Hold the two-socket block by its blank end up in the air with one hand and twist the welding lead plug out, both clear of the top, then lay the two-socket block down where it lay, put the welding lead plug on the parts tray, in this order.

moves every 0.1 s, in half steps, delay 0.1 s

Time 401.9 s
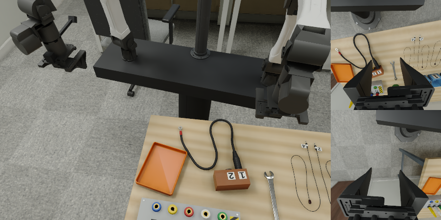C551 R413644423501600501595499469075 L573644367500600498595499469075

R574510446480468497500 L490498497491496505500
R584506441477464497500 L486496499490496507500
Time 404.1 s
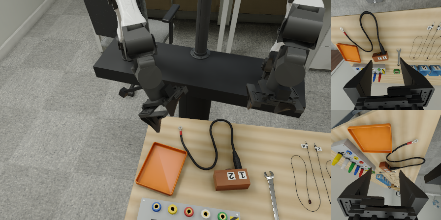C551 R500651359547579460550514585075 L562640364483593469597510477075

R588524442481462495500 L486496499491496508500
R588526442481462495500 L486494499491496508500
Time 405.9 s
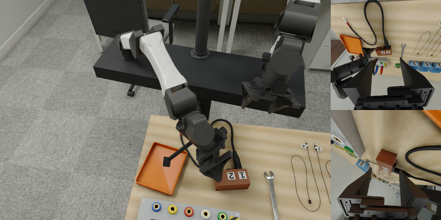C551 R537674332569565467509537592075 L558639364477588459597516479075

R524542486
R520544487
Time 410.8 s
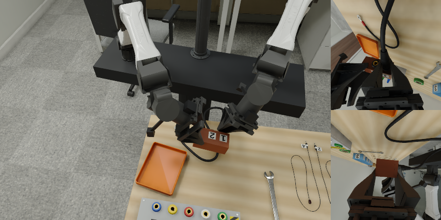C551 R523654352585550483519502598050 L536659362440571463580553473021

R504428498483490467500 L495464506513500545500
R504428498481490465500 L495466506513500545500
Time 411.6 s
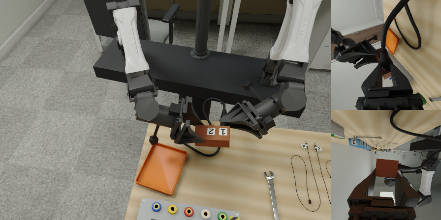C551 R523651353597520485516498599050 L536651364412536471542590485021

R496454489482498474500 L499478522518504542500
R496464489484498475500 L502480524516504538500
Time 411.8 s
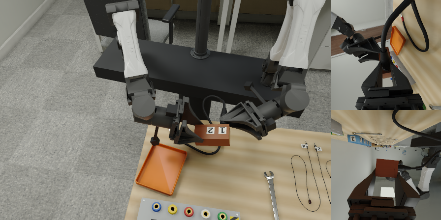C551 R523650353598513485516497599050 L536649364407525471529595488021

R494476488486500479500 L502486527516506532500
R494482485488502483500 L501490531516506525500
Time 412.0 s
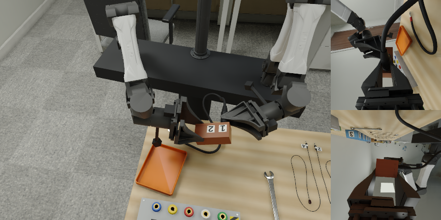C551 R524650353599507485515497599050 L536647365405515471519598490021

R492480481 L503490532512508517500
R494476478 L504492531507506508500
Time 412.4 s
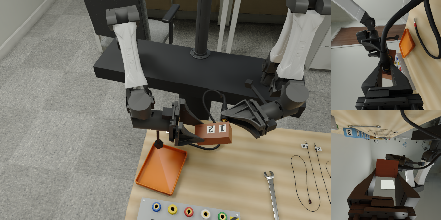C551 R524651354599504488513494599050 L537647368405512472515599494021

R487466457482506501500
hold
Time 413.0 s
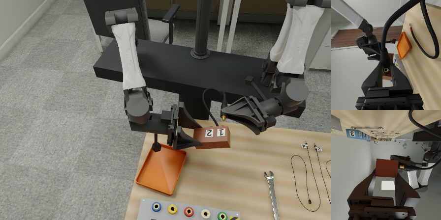C551 R522651351599506486514495599050 L537648371405515473517598494021

hold
hold
R517476468480502510500 L500484497493504490500
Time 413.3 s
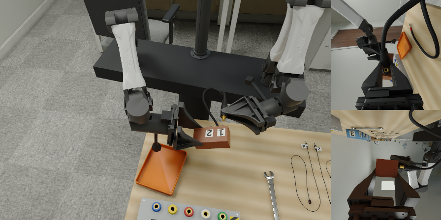C551 R522650351599506486514495599050 L537648371405515473517598494021

R535488458477502523500 L500474487486502479500
R544494453474500530500 L499468482482500471500
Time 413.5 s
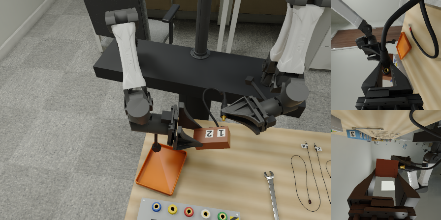C551 R524652349598511485515498599050 L538648371406520474522597493021

R552496459474496530500 L499472489483502469500
R555498462475494529500 L499476494486504469500
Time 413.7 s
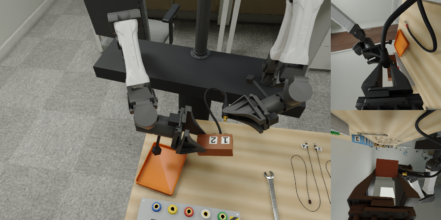C551 R527655345596522483516504599050 L538646369408529471533594488021

R554496466476494527500 L501476496485502471500
R554494463476494527500 L501476496485500471500
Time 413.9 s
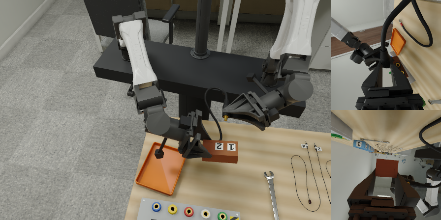C551 R531659342593533483515509599050 L538645368412538471543589485021

R552490462476492524500 L501474496485500471500
R546490463477494520500 L502474494486502469500
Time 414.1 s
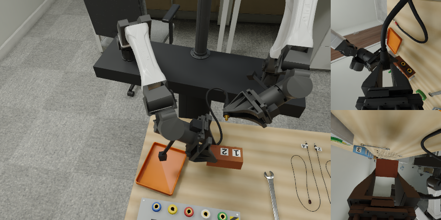C551 R534662341589542483513512598050 L538645368415544469550585482021

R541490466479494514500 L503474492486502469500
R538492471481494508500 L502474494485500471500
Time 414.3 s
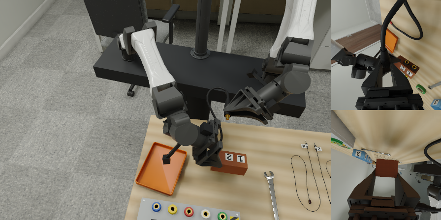C551 R537665338585550482511517598050 L539644368421552468560578480021

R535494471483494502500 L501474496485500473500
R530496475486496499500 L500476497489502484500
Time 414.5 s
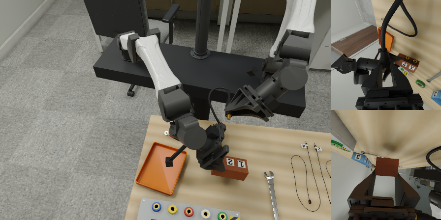C551 R540669336581555481509520598050 L540643367429561465570568476021

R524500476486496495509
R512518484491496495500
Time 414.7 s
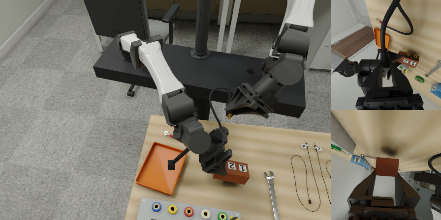C551 R540672335580557481509520598050 L540642367432564464573563475021

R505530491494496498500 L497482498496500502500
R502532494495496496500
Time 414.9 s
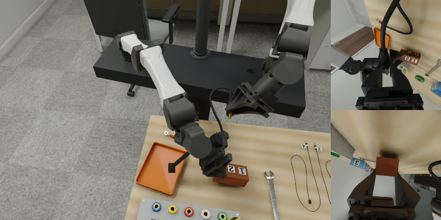C551 R540676334580558481509520598050 L540642367432564464573563475021

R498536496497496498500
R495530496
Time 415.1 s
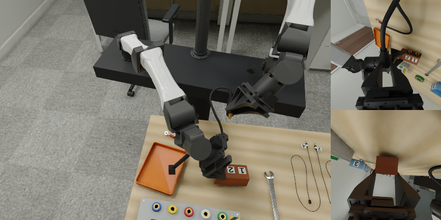C551 R540678334580557481508521597050 L540642367432564464573563475021

hold
hold
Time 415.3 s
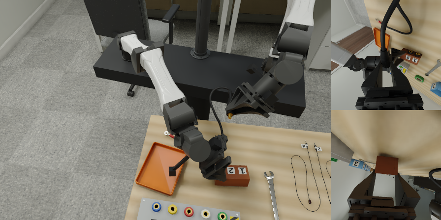C551 R540678334581556481508521597050 L540642367432564464573563475021

R494524498499498502510
hold
hold
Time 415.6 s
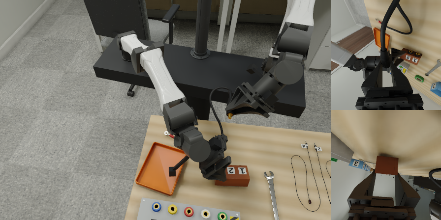C551 R540678334581556481508521597054 L540642367432564464573563475021

R496524499500500500515
hold
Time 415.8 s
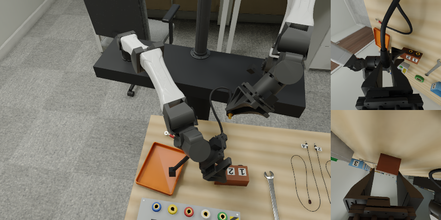C551 R540678333581556481507522597071 L540642367432564464573563475021

R492516501
R476472504
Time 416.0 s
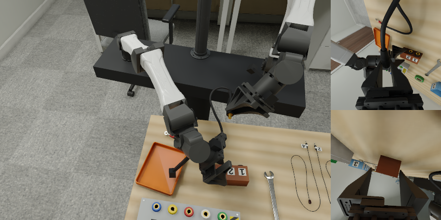C551 R540680334581556482507521597075 L540642367432564464573563475021

R457434513497502500500
R439414524
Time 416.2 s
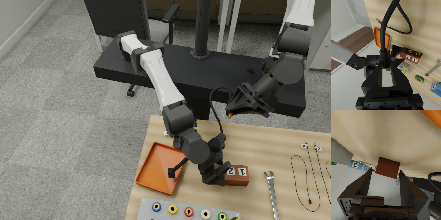C551 R539680334580556482508521597075 L540642367432564464573563475021

R432408523492502497500
R429416523491502495500
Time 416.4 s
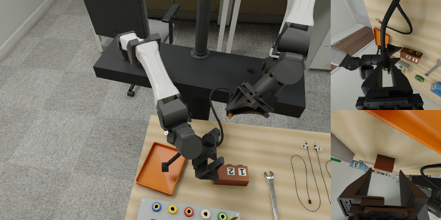C551 R531674338579558482509519598075 L540642367432564464573563475021

R427426529492502497500 L489482494496502499500
R419444536495504496500 L454486477498502493500
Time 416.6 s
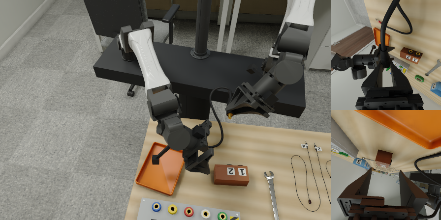C551 R523667340579558480510520597075 L540642367432564464573563475021

R410460542495504496500 L416492458500502487500
R400468544497504498500 L396498448501502483500
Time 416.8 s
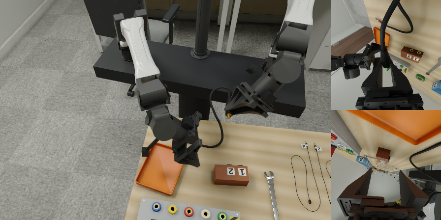C551 R515664344579557478512520597075 L535642364434566464575560474021

R396468546496506499500 L392496447499502482500
R398468550498506499500 L391496449499504482500
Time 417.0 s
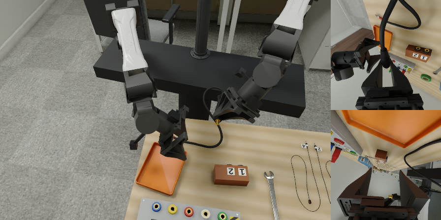C551 R505662348578558477514520597075 L525642359439570464579555473021

R400472557501506498500 L394498451499504482500
R402472556501504498500 L399506455499504479500
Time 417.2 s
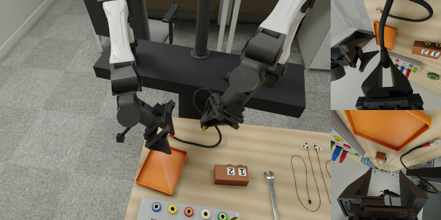C551 R495660353577558475517520597075 L515642353443574464582550471021

R402472556500504500500 L405516457498504476500
R403470551498506499500 L416532461497506475500
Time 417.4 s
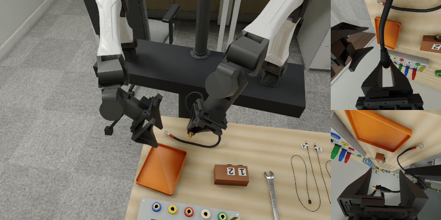C551 R485659358577558473519519596075 L505643349448578464585543469021

R401470553498506499500 L428548465496508472500
R400472552500506497500 L436558468496508469500
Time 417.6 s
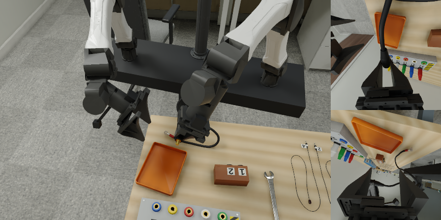C551 R475657362576558471521519596075 L498646345454581464588535467021

R407474549500506497500 L441566472496508469500
R440480535 L458576483496508469500
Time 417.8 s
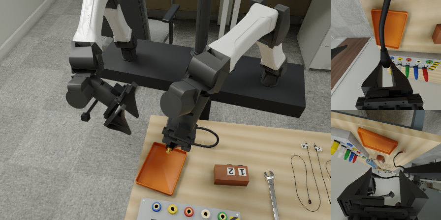C551 R464655366575558470524519595075 L492652341461585464590526465021

L478590493497508468500
L488596496496508466500
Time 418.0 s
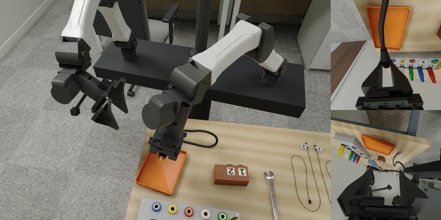C551 R459654369575559469525519595075 L488659339469588463591517462021

L488592496496508469500
R505488506498498499500 L491560498496506479500
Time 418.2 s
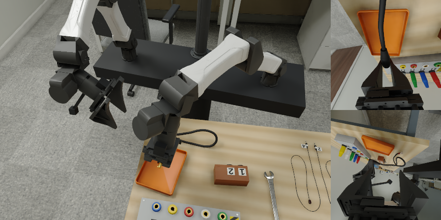C551 R459654369575559469525519595075 L487666339475589463591509461021

L499528502
hold
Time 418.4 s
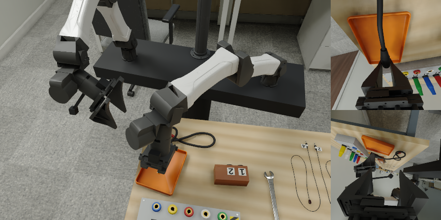C551 R459654369575559469525518595075 L485673338480590462591503459021

hold
L491508495
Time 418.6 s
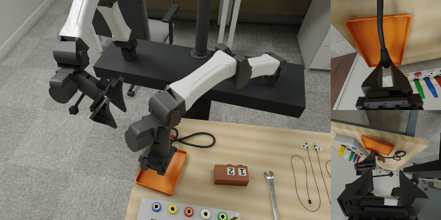C551 R459654369575559469525518595075 L486675339482591463591501459021

L480524493
L476530489
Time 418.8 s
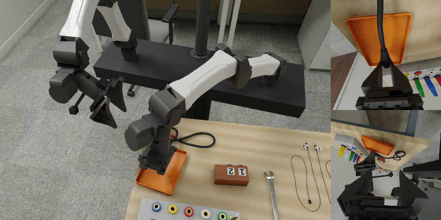C551 R459654369575559469525518595075 L486677339483592464591501459021

L480528490
L486528489497500500500
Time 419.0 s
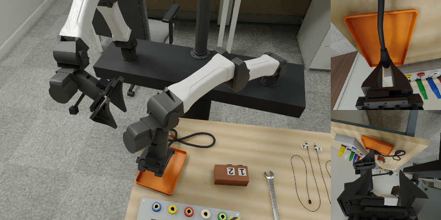C551 R459654369575559469525518595075 L484679339482591463591501458021

L490530493497500500500
L494522498
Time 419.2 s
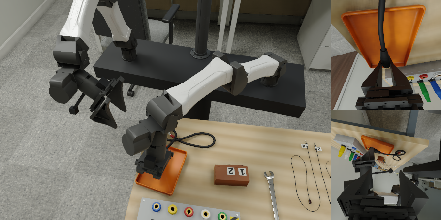C551 R459654369575559469525518595075 L483681338481591462591502459021

L494512495
hold
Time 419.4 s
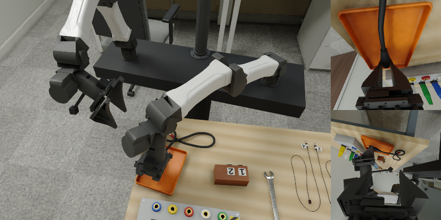C551 R459654369575559469525518595075 L483683338481591463591502458021

hold
L497506498497500500518
